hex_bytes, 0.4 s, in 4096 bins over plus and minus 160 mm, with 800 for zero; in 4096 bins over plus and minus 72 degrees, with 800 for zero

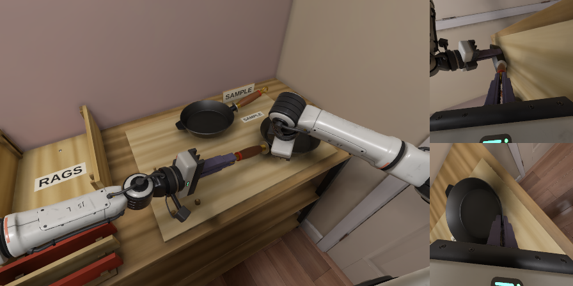R 227 501 438, 29 90 32, -33 41 -85, 5. L 43 454 372, 79 26 55, -27 96 -7, 5. Head -16 46. Camera 541, 0 72 69, 100 0 0

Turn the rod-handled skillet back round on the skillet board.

8017FF800800800800FFF7FA7FD7F67FE808895FF3800800
